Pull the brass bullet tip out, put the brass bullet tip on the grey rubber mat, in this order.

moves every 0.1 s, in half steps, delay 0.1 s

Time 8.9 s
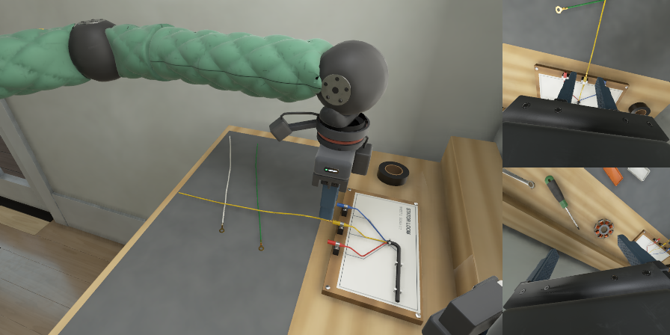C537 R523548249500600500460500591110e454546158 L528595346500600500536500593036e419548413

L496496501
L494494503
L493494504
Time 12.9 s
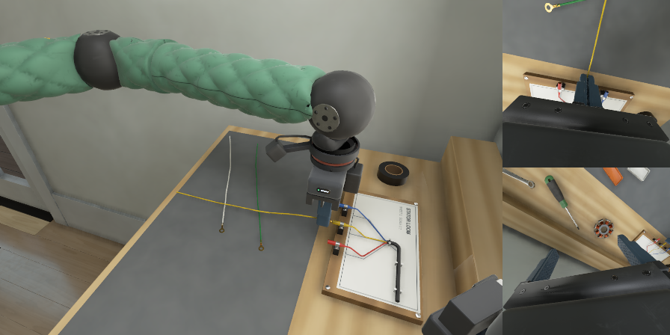C537 R523548250500600500459500591110e454546158 L526604347501600500536499593001e418554416

hold
L494498503
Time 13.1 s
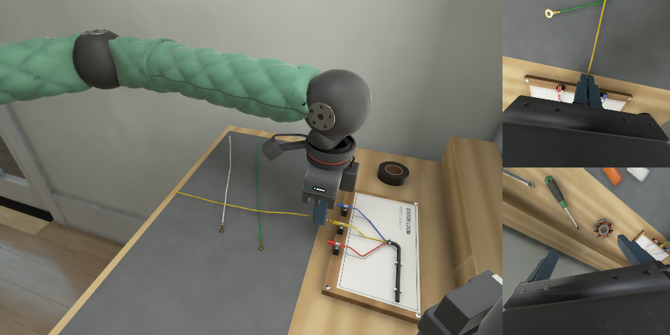C537 R523548250500600500459500591110e454546158 L525604347501600500536499593001e418554416

hold
hold
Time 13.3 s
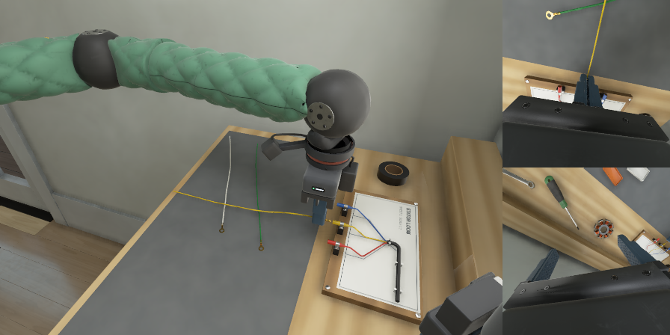C537 R523548249500600500460500591110e453546158 L525604347500600501536499593001e418554416

hold
L488498505
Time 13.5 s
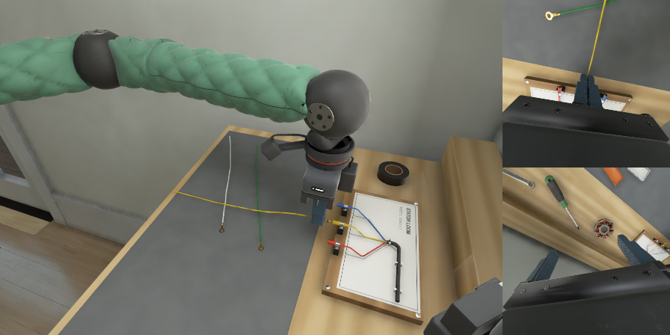C537 R523548249500600500460500591110e454546158 L525604347500600501536499593001e418554416

L480498507
L472500511e497502508
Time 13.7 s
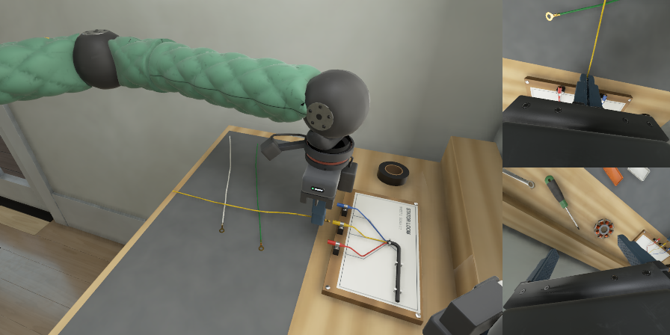C537 R523548249500600500459500591110e454546158 L524604348500600501536499593001e417554418

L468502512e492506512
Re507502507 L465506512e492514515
